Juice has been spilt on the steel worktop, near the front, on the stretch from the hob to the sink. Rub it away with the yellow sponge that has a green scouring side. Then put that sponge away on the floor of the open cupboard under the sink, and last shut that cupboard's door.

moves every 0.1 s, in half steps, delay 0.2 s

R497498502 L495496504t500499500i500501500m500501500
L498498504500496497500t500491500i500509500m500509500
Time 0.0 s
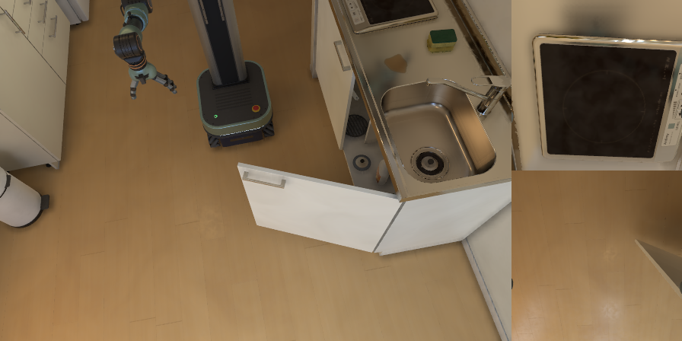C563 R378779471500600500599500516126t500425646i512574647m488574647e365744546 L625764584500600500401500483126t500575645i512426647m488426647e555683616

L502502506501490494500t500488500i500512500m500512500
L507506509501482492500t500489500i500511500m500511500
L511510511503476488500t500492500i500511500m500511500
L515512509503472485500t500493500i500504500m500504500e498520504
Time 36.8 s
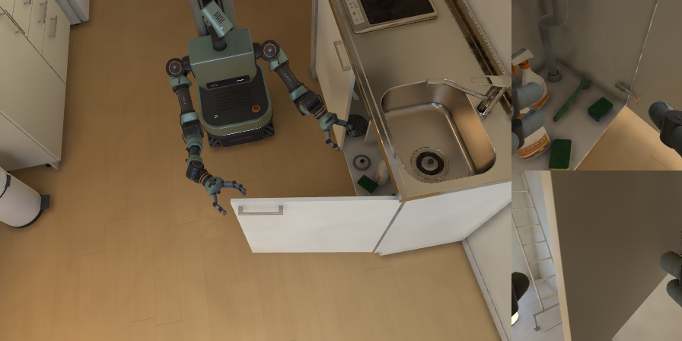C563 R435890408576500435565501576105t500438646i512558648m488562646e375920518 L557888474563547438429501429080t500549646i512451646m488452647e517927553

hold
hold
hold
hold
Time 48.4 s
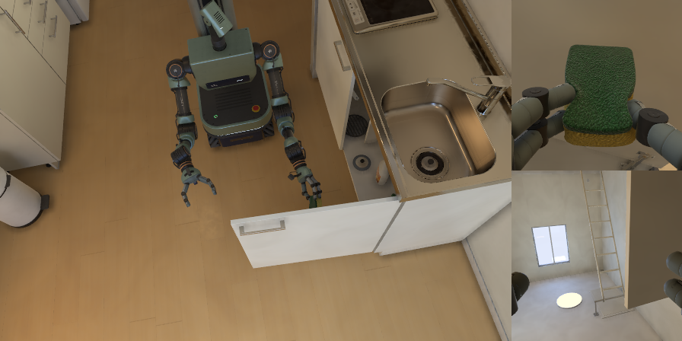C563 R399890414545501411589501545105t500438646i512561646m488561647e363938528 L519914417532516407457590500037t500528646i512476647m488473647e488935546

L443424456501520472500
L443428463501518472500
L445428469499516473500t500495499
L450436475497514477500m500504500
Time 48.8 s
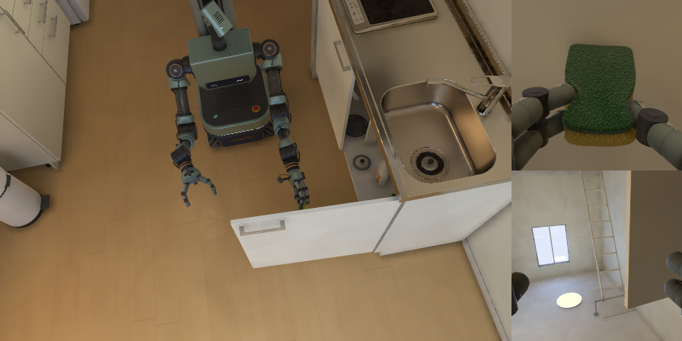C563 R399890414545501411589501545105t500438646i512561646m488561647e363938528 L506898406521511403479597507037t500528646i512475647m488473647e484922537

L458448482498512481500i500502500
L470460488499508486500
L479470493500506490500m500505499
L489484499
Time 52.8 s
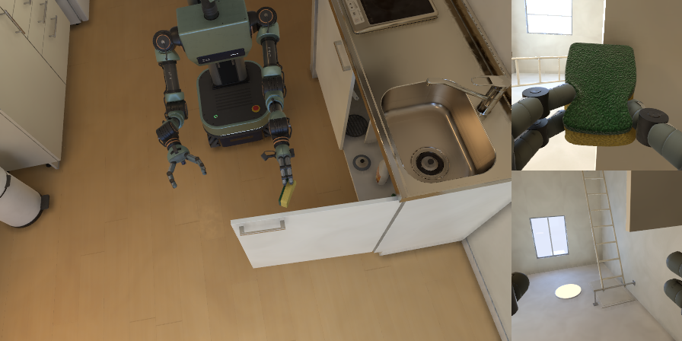C563 R399838414545501411589501545105t500438646i512561646m488561647e363888527 L494831400511507401500600507037t500529646i512476646m488473647e480860531

R500466503e501462504 L501468502e500460500
R500478503e501474504 L500478503e500472500
R500488500 L500486503
hold
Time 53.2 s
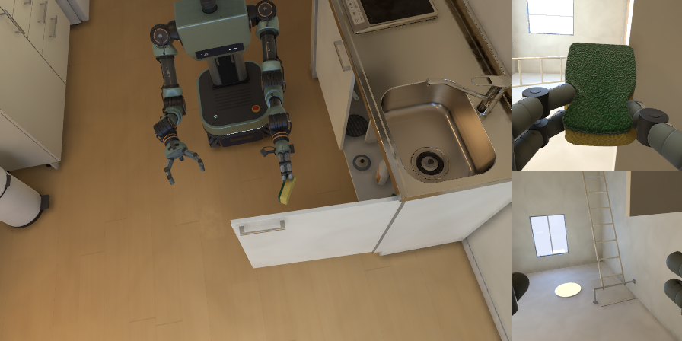C563 R399831414545501411589501545105t500438646i512561646m488561647e363880528 L494824400511507401500600507037t500529646i512476646m488473647e480851531

hold
R500494503
hold
hold
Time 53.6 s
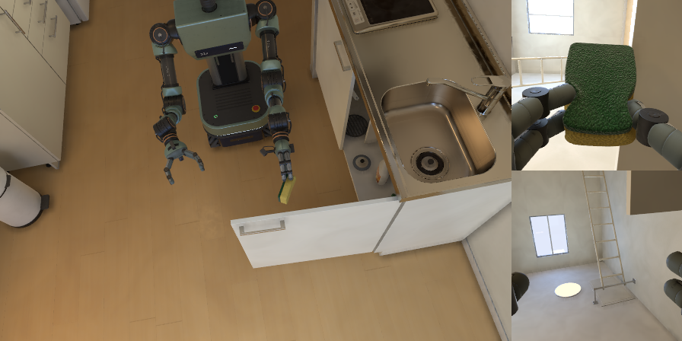C563 R399830414545501411589501545105t500438646i512561646m488561647e363878528 L494823400511507401500600507037t500529646i512476646m488473647e480850531

L500496497
L501496489
L502498483
L503498478
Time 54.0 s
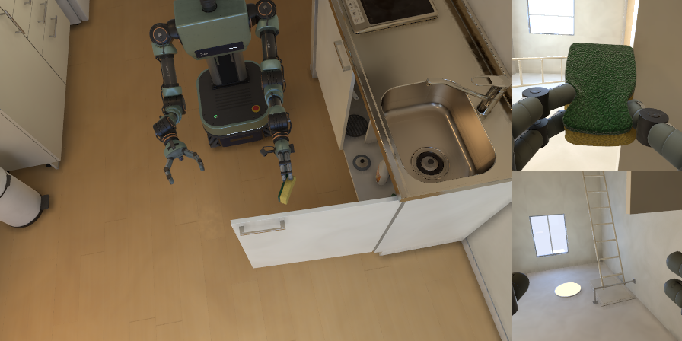C563 R399830414545501411589501545105t500438646i512561646m488561647e363878528 L494823399511507401500600507037t500529646i512476646m488473647e480849531

L502498473
L502496476
L501500482501498502500
L501502489
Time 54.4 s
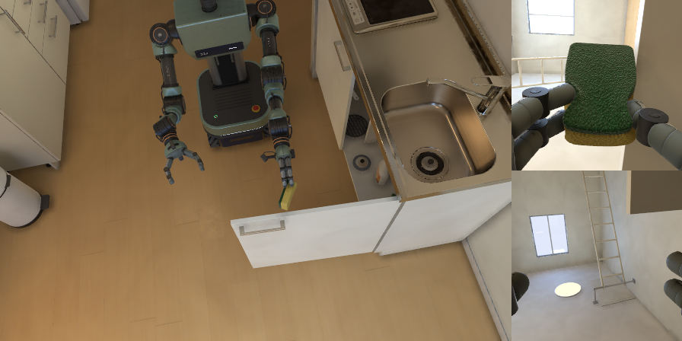C563 R399830414545501411589501545105t500438646i512561646m488561647e363878528 L494823393511507401500600507037t500529646i512476646m488473647e481840529

L499504496500500500500
L500508500
L501506504
L501504507
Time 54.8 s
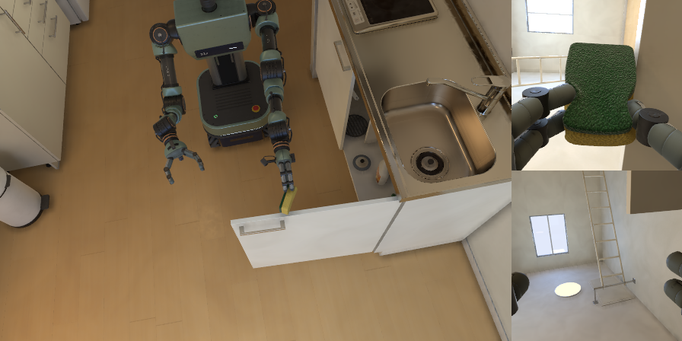C563 R399830414545501411589501545105t500438646i512561646m488561647e363878528 L495824390512507401499600507037t500529646i512476646m488473647e481829528

L499506508
L499506508
L499504508
L499504508
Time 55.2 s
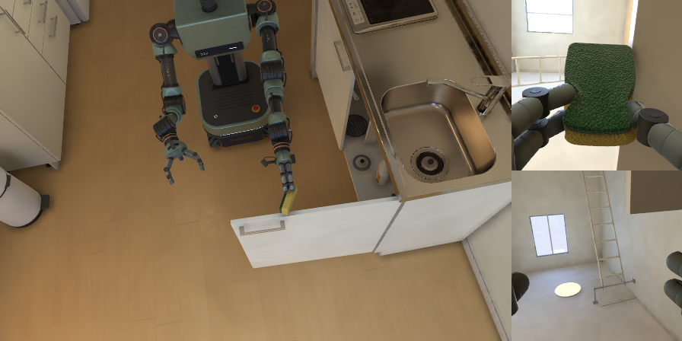C563 R399830414545501411589501545105t500438646i512561646m488561647e363878528 L495826391512507401499600507037t500529646i512476646m488473647e481831528

L499506508t500494499
L499504508
L499504508
L499502508
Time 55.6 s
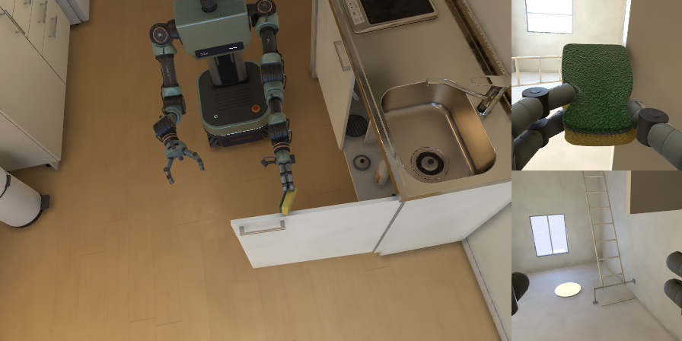C563 R399830414545501411589501545105t500438646i512561646m488561647e363878528 L495828391512507401499600507037t500529646i512476646m488473647e481835528

L501502507t500495499
L501500507i500502500m500504500
L501498507
L499498508m500504499
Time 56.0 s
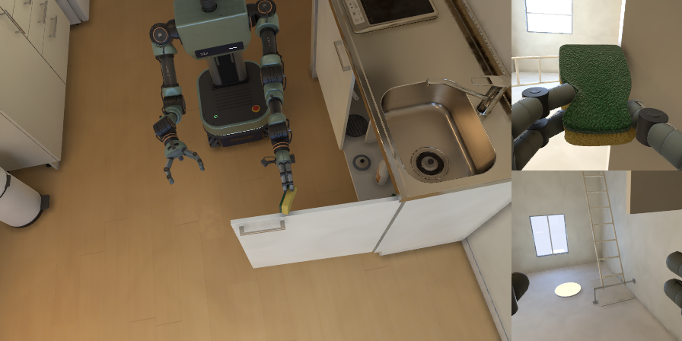C563 R399830414545501411589501545105t500438646i512561646m488561647e363878528 L494829392512507401499600507037t500529646i512476646m488473647e481838529

L499498508
L501498507t500496499
L499498506m500504499
hold
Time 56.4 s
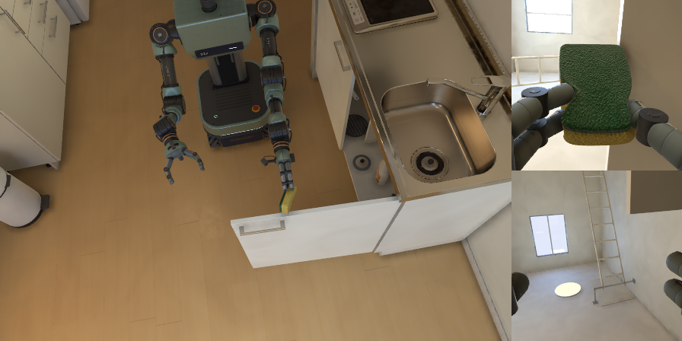C563 R399830414545501411589501545105t500438646i512561646m488561647e363878528 L494829393512507401499600507038t500529646i512475647m488472647e481841529

Lt500494499m500505499
Lt500493498i500504499m500506499
Lt500492498m500507499
hold
Lm500506499
Lt500494499
Lt500495499m500505499
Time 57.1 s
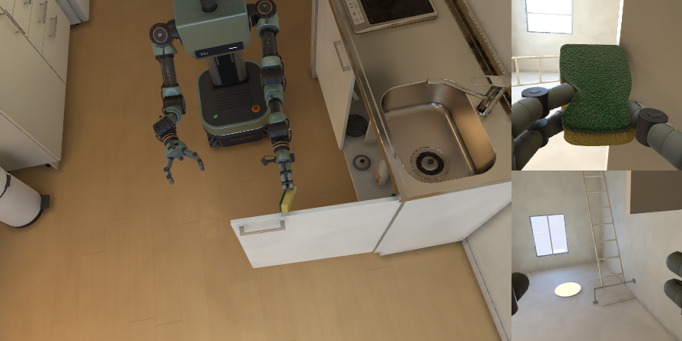C563 R399830414545501411589501545105t500438646i512561646m488561647e363878528 L494829393512507401499600507037t500528646i512475647m488473647e481841529

Li500503499
Lt500496499m500504499
L499496506i500502499
Lt500496499i500502500
Lt500495499i500503500m500505499
Lt500493498i500505499m500507498
Lt500492498
